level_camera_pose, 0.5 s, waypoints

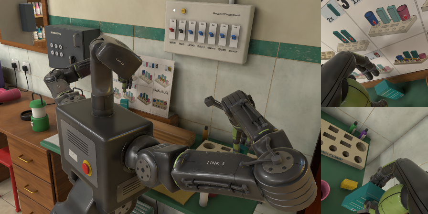R 283 474 787, 0 100 0, 72 0 69, 20, tips 16 29 124, 25 64 126, 6 65 125, -10 43 56, -22 41 51. L -160 478 1386, 0 100 0, -20 0 -98, 46, tips 15 -16 124, 23 -77 125, 6 -78 125, -10 -40 66, -21 -39 60. Base. Camera 1559, 2 39 92, 100 -4 0
R571618447500600500572500569020t500500500i500500500m500500500r500500500l500500500 L460620597500600500480500402046t500500500i500500500m500500500r500500500l500500500 B500500500

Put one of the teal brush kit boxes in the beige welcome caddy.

R570617448500600499557500582005t503521494i498488496m500491496 L454630607500600500487500401047l500499500
